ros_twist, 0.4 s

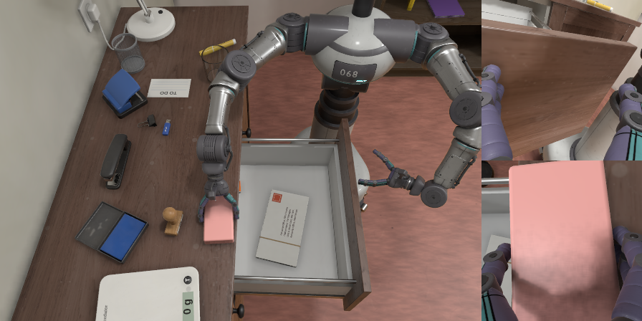R 552 -294 239, 60 12 -79, 20 -98 0, 73, tips 0 -43 96, 8 42 97, -8 42 97. L 321 75 178, -37 -93 -7, -92 35 20, 83, tips 0 50 96, 8 -49 97, -8 -49 97. Camera 884 -142 1054, -52 -13 -85, -17 98 -5

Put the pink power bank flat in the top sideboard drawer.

right_twist: {linear: {x: 0.000, y: 0.000, z: 0.000}, angular: {x: 0.00, y: 0.00, z: 0.00}}
right_gripper: {position: 0.049}
right_thumb: {thumb_x: 0.000, thumb_y: 0.080, thumb_z: -0.008}
right_index: {index_x: 0.000, index_y: -0.063, index_z: -0.003}
right_middle: {middle_x: 0.000, middle_y: -0.063, middle_z: -0.003}
left_twist: {linear: {x: 0.000, y: 0.000, z: 0.000}, angular: {x: 0.00, y: 0.00, z: 0.00}}
left_gripper: {position: 0.083}
left_thumb: {thumb_x: 0.000, thumb_y: 0.000, thumb_z: 0.000}
left_index: {index_x: 0.000, index_y: 0.000, index_z: 0.000}
left_middle: {middle_x: 0.000, middle_y: 0.000, middle_z: 0.000}
